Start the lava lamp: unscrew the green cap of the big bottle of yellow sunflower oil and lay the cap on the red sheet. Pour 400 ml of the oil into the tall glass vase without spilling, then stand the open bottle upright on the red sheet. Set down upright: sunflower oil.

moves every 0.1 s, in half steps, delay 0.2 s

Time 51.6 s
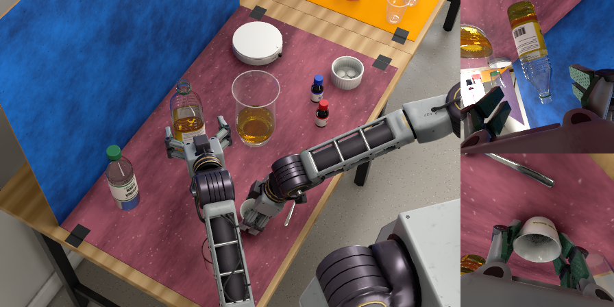C556 R508877461464593510473500404069e621787471 L473832492476534591403500475112e511849350

R503496499500500500519
hold
hold
hold
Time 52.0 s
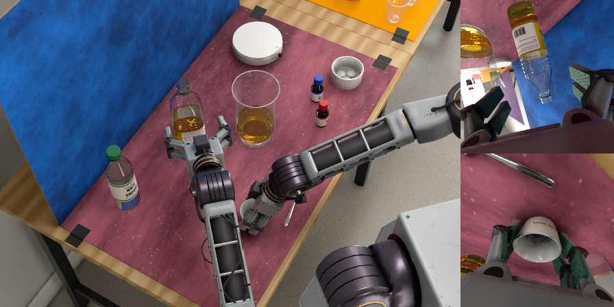C556 R508877461464593510474500404072e621787471 L473832492476534591403500475112e511849350

R502496497500500500508
R505488496
R509478496
R517464496
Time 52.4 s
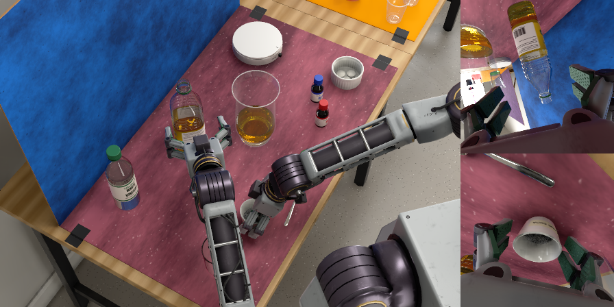C556 R508877461464593510473500404095e621787471 L473832492476534591403500475112e511849350

R523448493500500500516
R534430495
R541420495
R550414496
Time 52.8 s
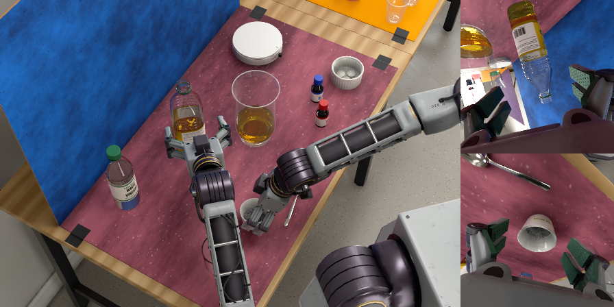C556 R511868460464593510473500404110e624782474 L473832492476534591403500475112e511849350

R556416497
R555422499
R549434500
R535454501
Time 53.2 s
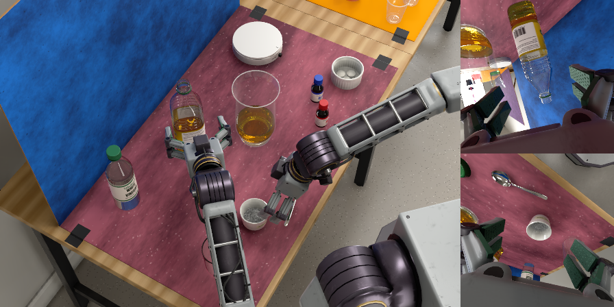C556 R521851460463593510473500404112e634772480 L473832492476534591403500475112e511849350

R523470500
hold
R506494499
hold
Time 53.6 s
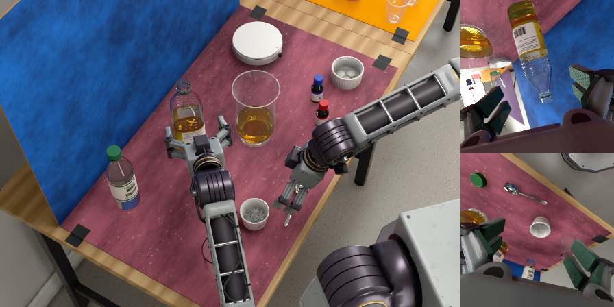C556 R528842460464593510473500404112e642765483 L473832492476534591403500475112e511849350

R503496499
hold
hold
hold
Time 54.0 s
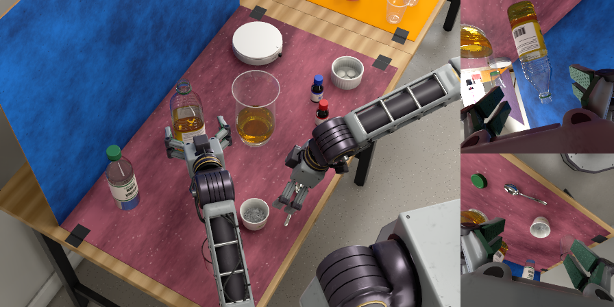C556 R528842460464593510473500404112e642765483 L473832492476534591403500475112e511849350

hold
hold
hold
hold
